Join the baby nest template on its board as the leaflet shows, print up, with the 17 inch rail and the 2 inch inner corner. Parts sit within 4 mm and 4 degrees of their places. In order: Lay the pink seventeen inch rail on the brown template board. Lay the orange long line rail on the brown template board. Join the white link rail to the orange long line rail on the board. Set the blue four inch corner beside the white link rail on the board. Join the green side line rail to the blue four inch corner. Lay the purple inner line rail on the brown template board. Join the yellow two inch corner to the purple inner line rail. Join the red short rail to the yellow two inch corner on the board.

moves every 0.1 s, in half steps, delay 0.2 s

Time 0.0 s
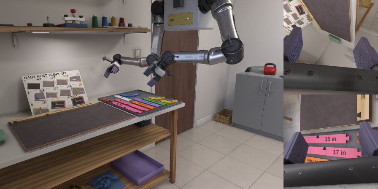C515 R435565671468556423431542559094e525537673 L508555561433572521520543412094e612512517

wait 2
L498498502502496500500
L496496506506492500500
L495494512510488499500
L493490516514482499500
L491488521520476497500
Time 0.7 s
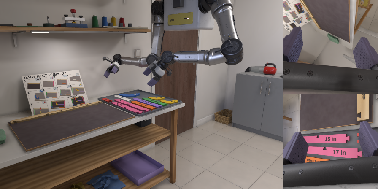C515 R435565671468556423431542559094e525537673 L508555563433571520524547415094e612514519

L491486521524472496500e498522526
L489482523526466498500e500524530
L489480519530460498500e503530540
L491478521536456498500e505534550
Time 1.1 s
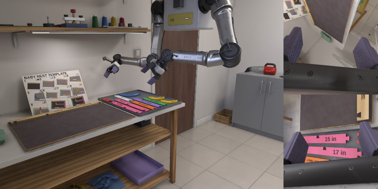C515 R435565671468556423431542559094e525537673 L506552566431570518539557428094e612517523

L493476516538450498500e507534554
L495476510542444497500e508534560
L498476506546440497500e508536566
L502478500548436497500e511534571
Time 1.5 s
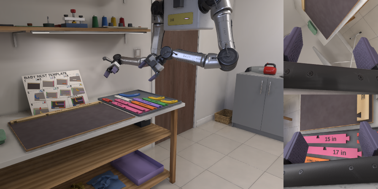C515 R435565671468555423431542559094e525537673 L504547570427567512559571462094e613524533

L508480493550430497500e513532575
L513484485552426499500e515528577
L521486479552424499500e517526581
L528492474552420499500e517522583
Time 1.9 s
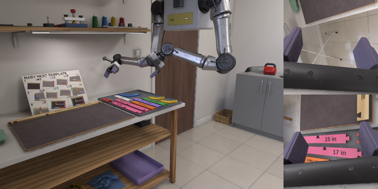C515 R435565671468555423431542559094e525537673 L506542569426567498564571529094e617533551

L534496472552418499500e519516583
L544502467550416501500e519512583
L552506465548416501500e521508581
L558510466544416501500e519506579
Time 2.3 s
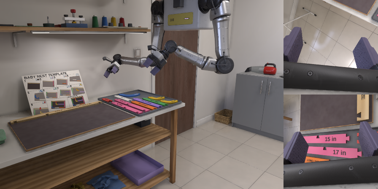C515 R435565671468555423431542559094e525537673 L513541563433572482530549582094e621536568

L562512470540418499500e517500577
L566516472538420500500e517498573
L569518476534424500500e516494567
L567516480528428500500e516494561
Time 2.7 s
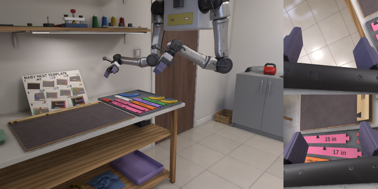C515 R435565671468555423431542559094e525537673 L524543557446578470481523595094e624537581

L565514484522434499500e514492555
L561514486518442499500e511492549
L555512490516450499500e511490541
L546510493512456499500e508492534
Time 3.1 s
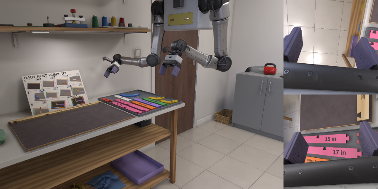C515 R435565671468555423431542559094e525537673 L539547552463585463436506577094e628535594

L536508496508466499500e506494526
L528506498506476498500e503496520
L518504501504486498500
hold
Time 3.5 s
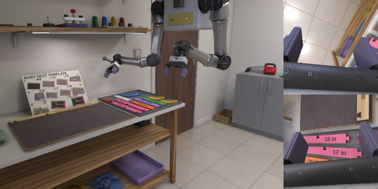C515 R435565671468555423431542559094e525537673 L548549551474588461416500555094e630534601

hold
L500500498500500500500
hold
hold
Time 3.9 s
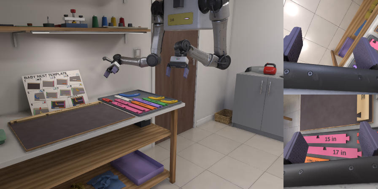C515 R435565671468555423431542559094e525537673 L549549551477589461414500551094e630533603

R513494511
R532486526
R555476547 L500500502
R572468561
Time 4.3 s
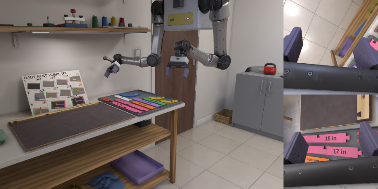C515 R437564672468555423431542559094e526537674 L549549551477589461414500551094e630533603

R578464567e570496554
R581462569e585486583
R581462569e585480583
R581462569e583472577
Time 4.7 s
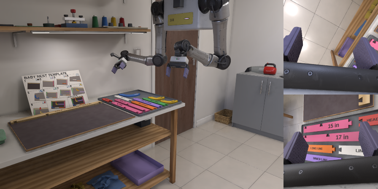C515 R452557685468556423431542559094e537537680 L549549551477589461414500551094e630533603

R580462567e578468567
R581462569e581458571
R568468558e568460558
R551476543
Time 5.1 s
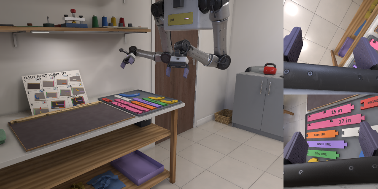C515 R469549699468556423431542559094e555532697 L549549551477589461414500551094e630533603

R527486522
hold
hold
hold
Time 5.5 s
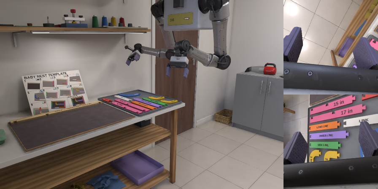C515 R479544707468556423431542559094e566526705 L549549551477589461414500551094e630533603

hold
R500506500 L500504500
R500514500e500514500 L500514500e502514498
R500526500e500528500 L500526500e500528498
R500536500e500538500 L500536500e500540500
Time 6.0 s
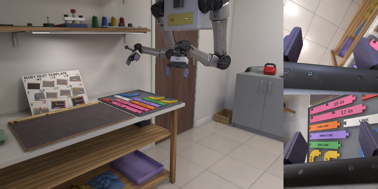C515 R479545707468555423431542559094e566526705 L549550551477589461414500551094e630534603

R500544500e500540500 L500544500e502540500
R500552500e500542498 L500552500e504542502
R500550500e500542498 L500550500e502542502
R500544500e500542500 L500544500e500542500
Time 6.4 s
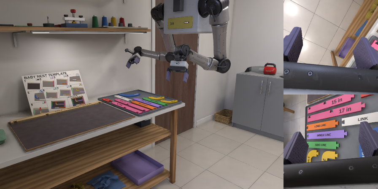C515 R478552707468555423431542559094e566533705 L549557551477589461414500551094e630540603

R500542500e500542500 L500540500e500542500
R500542500e500542500 L500542500e500542500
R500540500e500542500 L500540500e500542500
R500540500e500542500 L500540500e500542500
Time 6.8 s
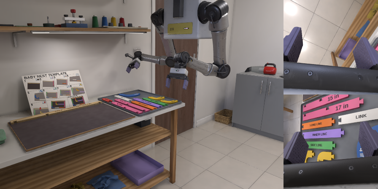C515 R478562707468555423431542559094e566542704 L549567551477589461414500551094e631549603

R500538500e500542500 L500538500e500542500
R500540500e500542500 L500540500e500542500
R500542500e500542500 L500542500e500542500
R500542500e500542500 L500542500e500542500
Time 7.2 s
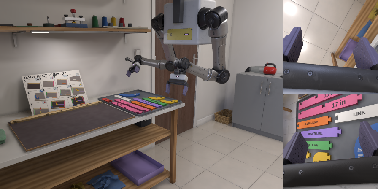C515 R479571707468555423431542559094e566551704 L549576551477589461414500551094e631558603

R500540500e500542502 L500540500e500542500
R500540500e500542502 L500540500e500542500
R500544502e500542500 L500544500e500542500
R500542500e500542500 L500542500e500542500
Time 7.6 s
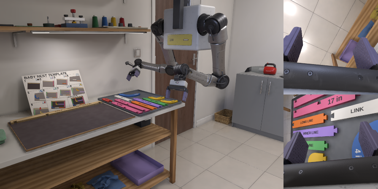C515 R479580707468555423431542559094e566559704 L549584551477589461414500551094e631567603

R500540500e500542500 L500540500e500542500
R500534500e500540502 L500534500e498542500
R500526500e500536502 L500526500e496538500
R500514500e500522502 L500514500e498522500
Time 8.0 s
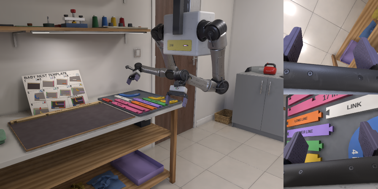C515 R479589707468555423431542559094e566568704 L549593551477589461414500551094e631576603

R500504500
hold
hold
hold
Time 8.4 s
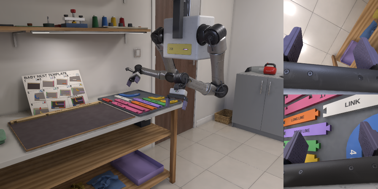C515 R479592707468556423431542559094e566573705 L549597551477589461414500551094e630581603

hold
B500500496
L500500500 B501500489
B502500481
B503500474
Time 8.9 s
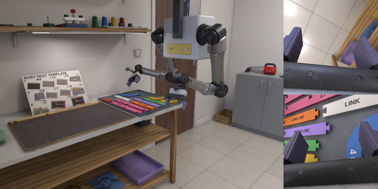C515 R479592708467555423431542560094e566573705 L549597551477589461415500552094e630581603

B503500466
B503500459
B504500453
B505501447
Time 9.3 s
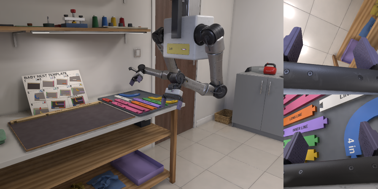C515 R485592715461555426437542565094e570573705 L541597553473589463419500559094e627581599

B506501441
B507501436
B507502431
B507502426
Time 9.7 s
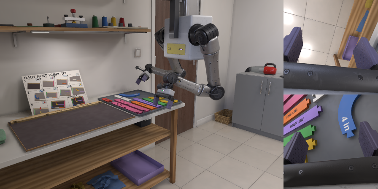C515 R498592728450555434448542574094e580573704 L527597559468589468430500571094e620581591

B508503423
B509504420
B509504417
B509504415
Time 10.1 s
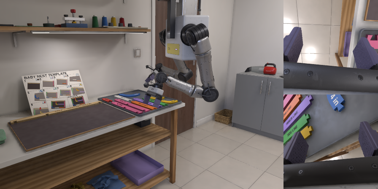C515 R519592741436556446466542584094e593573700 L511597570462589476447500585094e608581580

B508505414
B508506414
B508507414
B507507415
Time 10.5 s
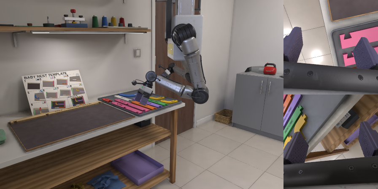C515 R549592749424555466490542590094e611573688 L493597587456589487473500596094e587581570

B506507417
B506507419
B505507421
B504507425
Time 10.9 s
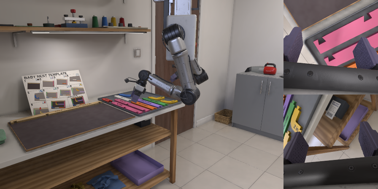C515 R574592749418555484510542590094e619573677 L484597603455589497494500600094e574581565

B504507429
B504507434
B502506439
B502505445
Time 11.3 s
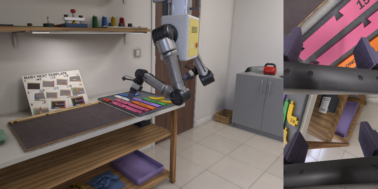C515 R598592742417555502530542586094e627573662 L479597619455589507516500599094e559581563

B502504451
B501504457
B500504464
B500503471
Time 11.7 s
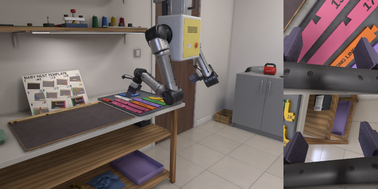C515 R615592734418555515543542580094e632573650 L478597632457589514532500595094e548581564

B501502478
B501501486
B500500494
hold
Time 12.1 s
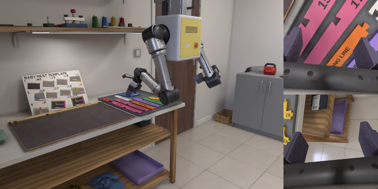C515 R624592729420555521549542576094e633573643 L479597638458589518539500592094e542581565

hold
hold
hold
hold
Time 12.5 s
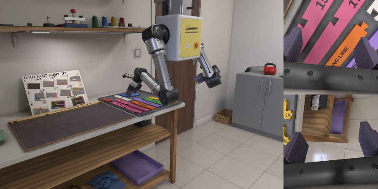C515 R624592729420555522549542576094e633573642 L479597638458589518540500592094e541581565

hold
hold
L500516502500506500460
L500532504500516500460
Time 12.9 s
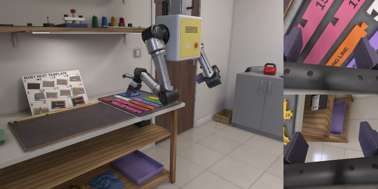C515 R624592729420556522549542576094e633573642 L479597638458589518540500592094e541581565

L498538506500528500460
L499538510500538500500
L499532514500542500464
L499526514502540500500
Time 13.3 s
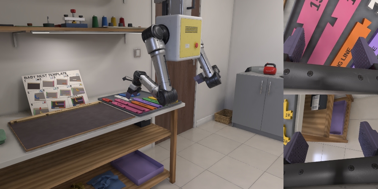C515 R624592729420556522549542576094e633573642 L479604640462589525556500583077e536581559

L499522510502534500500
L500522506500524500500
L502514504500512500500
hold
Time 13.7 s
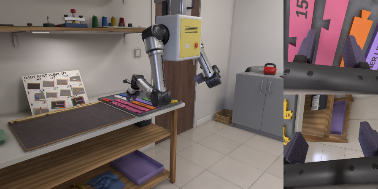C515 R624592729420555522549542576094e633573642 L478609642469589533573500568050e528581554

L500500500
hold
hold
L500500500
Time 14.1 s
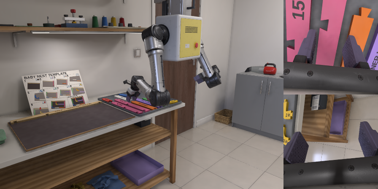C515 R624592729420556522549542576094e633573642 L479610642470589534575500566050e526580552

L496512504
L489534513
L487544515
L491538509
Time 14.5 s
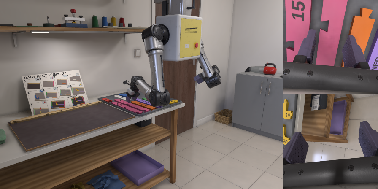C515 R624592729420556522549542576094e633573642 L478612643470589534575500566050e526580553

L498524502
L500512498
hold
L500500500
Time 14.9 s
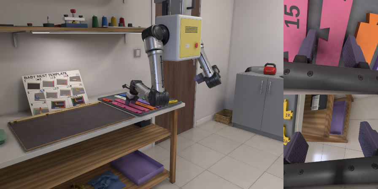C515 R624592729420556522549542576094e633573642 L476619644470589534575500566050e525581554

hold
L502498500500500500460
L500500500500500500460
L500500500500500500460
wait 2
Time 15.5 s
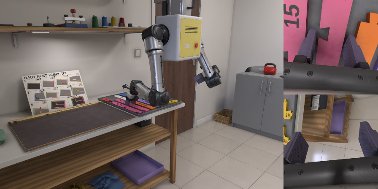C515 R624592729420556522549542576094e633573642 L477619644470589534575500566050e525581554

L500500500500500500460
L500500500500500500490
L500500500500500500490
L500490500500500500490
L500470500
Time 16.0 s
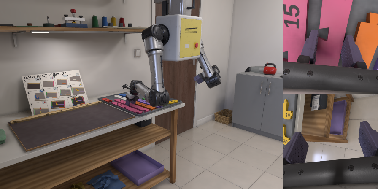C515 R624592729420555522549542576094e633573642 L477619644470589534575500566044e525581554

L485454487502500498500
L460446463504500496500
L434456440504502494500
L419476425506502494500
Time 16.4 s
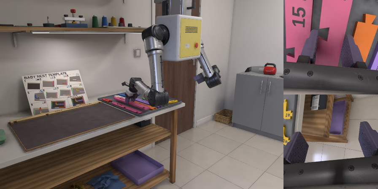C515 R624592729420556522549542576094e633573642 L475612643471589535575499566044e524581554

L415496421505500492500
L417508419505500492500
L425514431506500494500
L445516447504500496500
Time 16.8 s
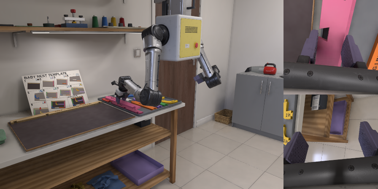C515 R624592729420555522549542576094e633573642 L458608627476589539576492565044e513576541

L468514470
L487508489500500498500
hold
hold
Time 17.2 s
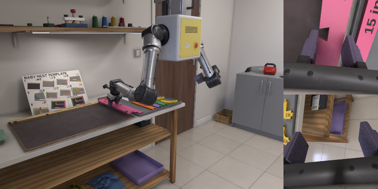C515 R624592729420555522549542576094e633573642 L448611617479589541576488564044e505571533

hold
L500506502
L500512502
L500514500
L500510498
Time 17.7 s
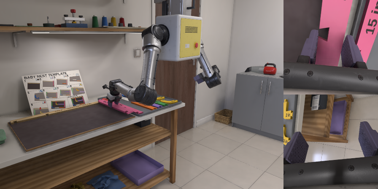C515 R624592729420556522549542576094e633573642 L448612618480589541576488564044e505571533

L496506496
L492504495
L490502499
L492502503498500500500
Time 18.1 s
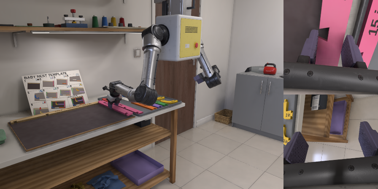C515 R624592729420556522549542576094e633573642 L447614618479589541576488564044e506571533

L496506504494498504500
L498508504493498510500
L498510504491498513500
L498510506493498512500
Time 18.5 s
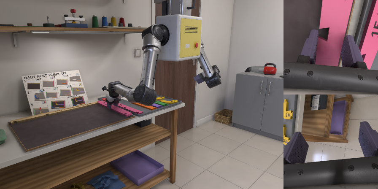C515 R624592729420556522549542576094e633573642 L446615618477589539576491564044e505572534

L498510506495500508500
L500508504
hold
L502502502502500502500
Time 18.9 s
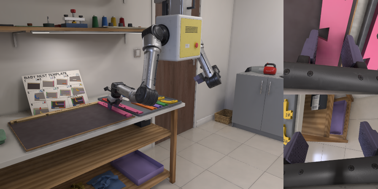C515 R624592729420556522549542576094e633573642 L446617618471590534576500565044e507573535

hold
hold
L502502502500500502510
L502502502500500502506
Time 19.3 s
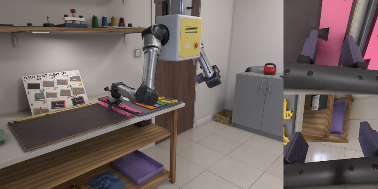C515 R624592729420555522549542576094e633573642 L446617618471589534576500565044e507573535

hold
hold
L500498500
L500478500
